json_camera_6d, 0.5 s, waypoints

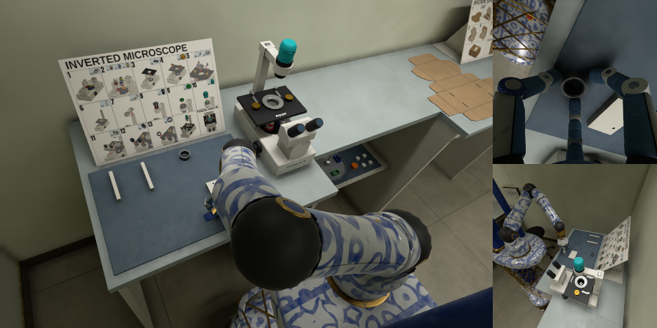R -53 136 822, -14 61 78, -45 -74 50, 43, tips 0 -30 147, 26 15 147, -26 15 147. Base. Camera 754, 14 -61 -78
{"arm": {"position": [-0.053, 0.136, 0.822], "rotation": [-0.882, 0.279, -0.380, -0.449, -0.741, 0.499], "gripper": 0.043, "thumb": [0.000, -0.030, 0.147], "index": [0.026, 0.015, 0.147], "middle": [-0.026, 0.015, 0.147]}, "base": [0.000, 0.000, 0.000]}

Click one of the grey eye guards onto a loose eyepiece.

{"arm": {"position": [-0.053, 0.136, 0.822], "rotation": [-0.879, 0.292, -0.377, -0.458, -0.739, 0.493], "gripper": 0.013, "thumb": [0.000, -0.007, 0.139], "index": [0.001, 0.000, 0.136], "middle": [0.000, 0.000, 0.136]}, "base": [0.000, 0.001, 0.000]}
